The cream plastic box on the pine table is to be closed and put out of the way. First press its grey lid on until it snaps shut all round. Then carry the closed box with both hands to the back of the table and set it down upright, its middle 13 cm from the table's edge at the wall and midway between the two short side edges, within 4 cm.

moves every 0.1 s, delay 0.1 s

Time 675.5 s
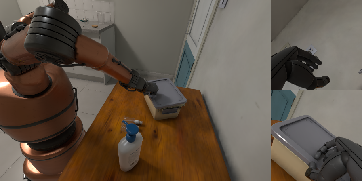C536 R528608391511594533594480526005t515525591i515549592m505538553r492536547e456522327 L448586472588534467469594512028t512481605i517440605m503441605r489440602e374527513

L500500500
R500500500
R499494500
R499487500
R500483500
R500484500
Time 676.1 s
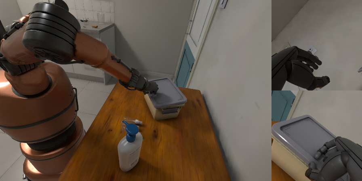C536 R528606390511594532594480526005t516525592i515548592m505538553r492536547e455520327 L448586472588534467469594512028t512481605i517440605m503441605r489440602e374527513

R500490500
hold
hold
hold
R499504503497501501500
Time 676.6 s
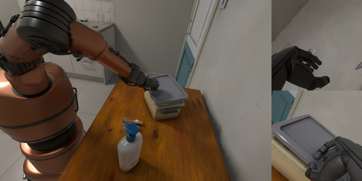C536 R528602390511594533594480526005t516525592i515548592m505538553r492536547e454516328 L448586472588534467469594512028t512481605i517440605m503441605r489440602e374527513

R499508505495503503500t500516491i503484488
R500508505495503503500
R501507502496502502500
R500507500
R500507500e503509496
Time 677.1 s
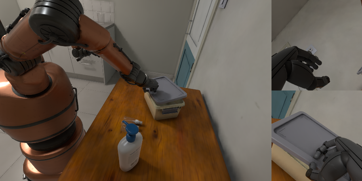C536 R528605392508596526596485524005t514525591i517548592m505538553r492536547e457513336 L448586472588534467469594512028t512481605i517440605m503441605r489440602e374527513

R499509500e503511494
R499511500
R499511500
Rt502516493i502484491
hold
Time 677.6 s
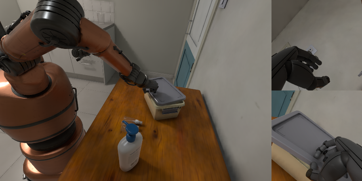C536 R528606392509596525596485524005t514526590i517550591m505538553r492536547e457515335 L447586472588534467469594512028t512481605i517440605m503441605r489440602e374527513

hold
R500505500 L501500500
R500500499500501500500
R500498498500504500500
R499497497500508500500
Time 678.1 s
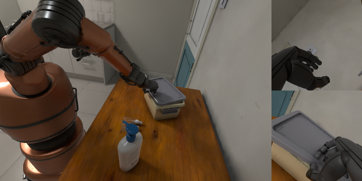C536 R528607392509596525596485522005t514525591i515549592m505538553r492536547e457515336 L448586472588534467469594512028t512481605i517440605m503441605r489440602e374527513

R499498496500511500500
R499499496500511500500
R499499497500507500500t503517490i504484489
hold
hold
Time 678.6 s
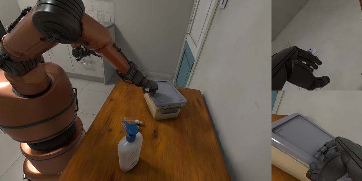C536 R528606390513596523599485507005t514525591i515549593m505538553r492536547e457513338 L448586472588534467469594512028t512481605i517440605m503441605r489440602e374527513

hold
R500503501
R500506501
R500507500
R500506500
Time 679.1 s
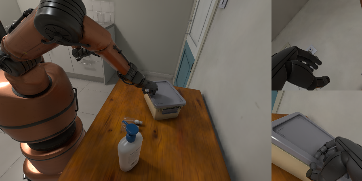C536 R528608390512596523599485507005t514525591i515549593m505538553r492536547e458514338 L448586472588534467469594512028t512481605i517440605m503441605r489440602e374527513

R500504500
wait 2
Rt502513493i503488492
Rt501505498i501495498
Rt500499500i500501500
Rt500496500i500503500
Rt499494501i499505500
Rt500492500i499511500m500499504r500499504
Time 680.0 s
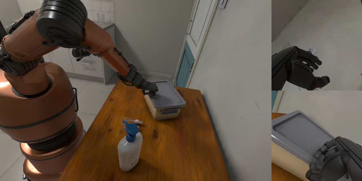C536 R528609390513596523599485507008t514523591i515550592m505538553r492536547e458515337 L448586472588534467469594512028t512481605i517440605m503441605r489440602e374527513

Rt500497500i498512500m500498506r500498505
Rt501500499i499511499m500499507r500498506
R500499500m500500505r500499505
R500490500i500502500m500500504
R502482501499500500500t500501500i500497501r500500502
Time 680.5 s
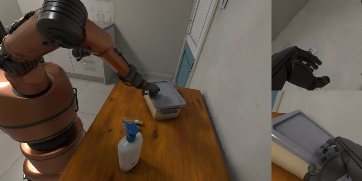C536 R528609390513596523599485507018t514519591i514564591m505536560r492533554e458515337 L448586472588534467469594512028t512481605i517440605m503441605r489440602e374527513

R511483503496498501500i500495501
R521488505492497501500r500500501
R530494507490496502500
R533499507489495502500i500499500e513499550
R530503507490496501500e512505546
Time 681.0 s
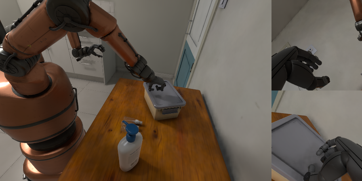C536 R538603392509599512598489514015t514520591i514559592m505536562r492533555e459508351 L448586472588534467469594512028t512481605i517440605m503441605r489440602e374527513

R524506505491497501500e510508541
R515509503494498500500e508510525
R507512502e507512506
R502513499e506511495
R500511499500500500500e505509494
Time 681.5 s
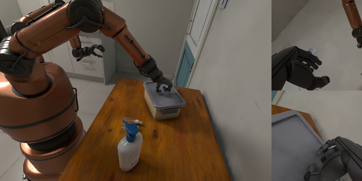C536 R547608394508600501598492519014t514520591i514559592m505536562r492533555e464513367 L448586472588534467469594512028t512481605i517440605m503441605r489440602e374527513

R500510499e504508494
R500513500e505510494
R501516499e505512493
R501519499e506514492
R501519499t501498504e506513493
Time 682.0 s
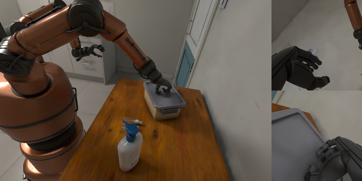C536 R546609395509600502598490519014t513521588i514559591m505536562r492533555e465515365 L447586472588533467469594512028t512481605i517440605m503441605r489440602e374527513

Rt501498503i500499500e506512495
Rt501501502i501496499m500500499r500500499
Rt501505502i501493498m500500497r500500497
Rt501506501i501491497
Ri500494499m500500497
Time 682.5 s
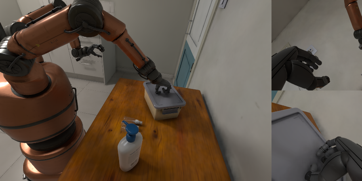C536 R546610395509600502598491519010t513523587i515555590m505536560r492534554e465516365 L447586472588533467469594512028t512481605i517440605m503441605r489440602e374527513

Rt501495504i499507503m500500502r500500502
R504511499t501491505i498510503m500501503r500500503
R504501499t501490505i498510502
R499491499t501490505i499508501m500500502
R492483498500500499500t501490504
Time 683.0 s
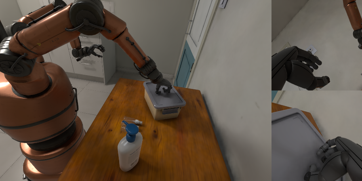C536 R546609394508600501598492520017t514519589i514561591m505537562r492533555e465514367 L448586472588534467469594512028t512481605i517440605m503441605r489440602e374527513

R482482495501500497500t500496501i500501500
R472490493501500495500t500502499i500499500
R468495493501500493500
R467496495501499493500t499504499
R473500497501499495500
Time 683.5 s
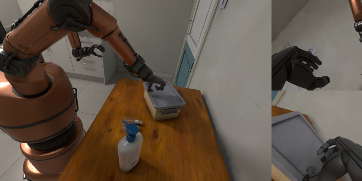C536 R534603391516599503597484519021t514515591i514562591m505536563r492533556e459508352 L448586472588534467469594512028t512481605i517440605m503441605r489440602e374527513

R483508498501500497500e499507483
R492514499
R497517500
R499512501
R500505500
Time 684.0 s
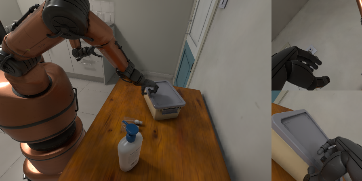C536 R527609391520598504596480519019t513517591i514562591m505536563r492533556e459511344 L448586472588534467469594512028t512481605i517440605m503441605r489440602e374527513

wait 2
Rt500499500i500499500
Rt501502500i501495500
Rt501503500
Rt501504500i501495501
Rt500504500i500495501
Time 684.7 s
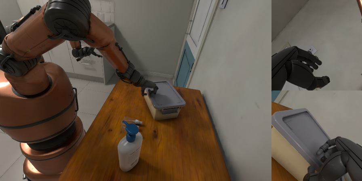C536 R528609391520598504596480519016t514518591i514558591m505536563r492533556e460513344 L448586472588534467469594512028t512481605i517440605m503441605r489440602e374527513

Rt500503500i500495500
Ri500495500
Rt501503500i501494500
Rt501503500i501495500
Rt501504500i501494500
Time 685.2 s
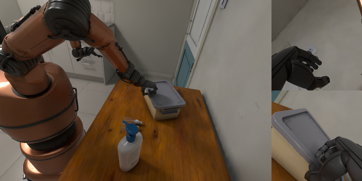C536 R528609391520598504596480519008t514523591i515552592m505536562r492533556e459512344 L448586472588534467469594512028t512481605i517440605m503441605r489440602e374527513

Rt500502500i500498500
Rt500505497i501494496m500500499r500500499
Rt501511494i502489493m500500497r500500497
Rt501515491i503485490
Ri503486491m500500497
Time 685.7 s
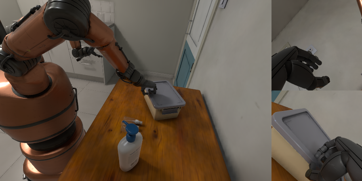C536 R528609391520598504596480519005t515525591i515549591m505536561r492534554e459512344 L448586472588534467469594512028t512481605i517440605m503441605r489440602e374527513

R500499500t502516492i503484491m500500497r500500498
R500497500r500500498
R500495500m500500497r500500498
R500493500
R500494500t502517491m500500497r500500498
hold
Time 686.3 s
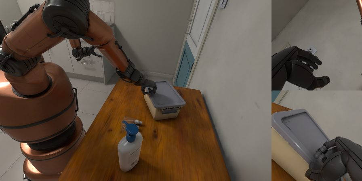C536 R528608390519598504596480519005t515525591i516549592m505536556r492534551e459511344 L448586472588534467469594512028t512481605i517440605m503441605r489440602e374527513

R500498500
Ri503485489m500501499r500501498
hold
hold
R499501500500500499500
R499504500m500501499r500501499
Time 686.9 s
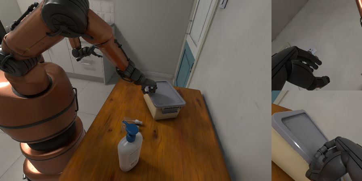C536 R528607390519598504596480519005t514525591i515549593m505537553r492535548e458511345 L448586472588534467469594512028t512481605i517440605m503441605r489440602e374527513

R500505500
R500504500
R500503500
hold
hold
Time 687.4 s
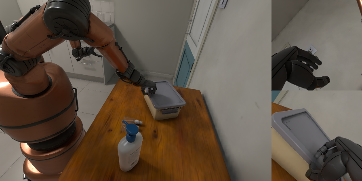C536 R528609391520598504596479519006t514525591i515549592m505538553r492535547e459512344 L448586472588534467469594512028t512481605i517440605m503441605r489440602e374527513

hold
Rt501509496i502492496 L510501492500500501500t500503500i500497500m500497500r500497500
R499500500t500500501i500499500 L520502483501501503500
R499493499500499499500t500498500i500502500 L527502477502501504500m500497500
R498485498501499497500t500495500i499505500 L529502475502501504500
R495483495502500492500t499491500i498512500m500499502r500499502 L530502474501501503500
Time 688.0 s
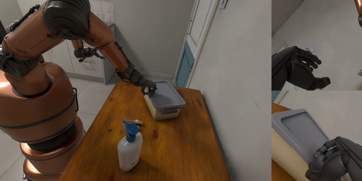C536 R528608390521598504596479519007t515524592i515549592m505538553r492535547e459511344 L455587466586537466465593514034t512484605i517438605m503438605r489437602e379527511

R491487491502501487500t499495500m500500505r500499504 L530502474501500503500
R490491490503500484500t499499499i499506499m500500505r500500506 L531502473502500504500
R490493490504500483500m500500505r500499505 L531503474502501504500
R490494491503500484500t500501499m500499504r500499504 L530503474502501504500
R492495493503500486500m500499504r500499503e499514483 L530503474501501504500
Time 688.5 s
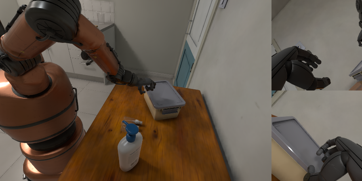C536 R524601386543590508588456518018t514519591i514560592m505538558r492535552e455512335 L472588452583544466460590517034t512484605i517438605m503437605r489437602e392530504

R495497496502500491500 L530502474501500504500
Rm500500502 L530502474502500504500
L530502474502501504500
L530502475502501504500
L527502477501501503500
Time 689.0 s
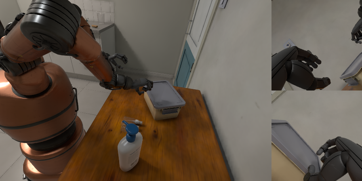C536 R522600384555583511581444516017t514519591i514560591m505537562r492534555e455516331 L489590438579551466453586520034t512484605i517438605m503437605r489437602e404532494

R500500499 L522502481501500502500
L513501489501500502500
hold
hold
hold
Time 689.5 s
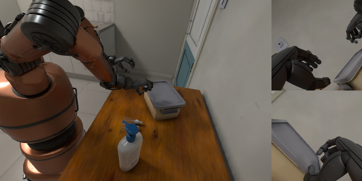C536 R522600384555583511582444516017t514519591i514560591m505537562r492534555e455516331 L499591430577555466450584522034t512484605i517438605m503437605r489437602e410533487

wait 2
Rt500500501i500501502m500500501
Rt501496507i500507509m499500510r500499504
Rt501485513i501518513m498512529r499502522
Rt499477512i502523510m498531539r498524543
Rt499476506i504518504m499549531r498548542
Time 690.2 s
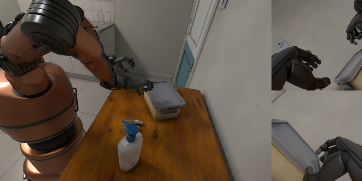C536 R522600384555583511581444516026t515514598i514568601m505537575r491532562e455516331 L498591430577555466450584522034t512484605i517438605m503437605r489437602e410533487

Rt498485500m500536515r499548525
Rt499493499i502504500m500522502r500532505
Rt499497499i501503499m500511499r500515498
Rt500499500r500510498
hold
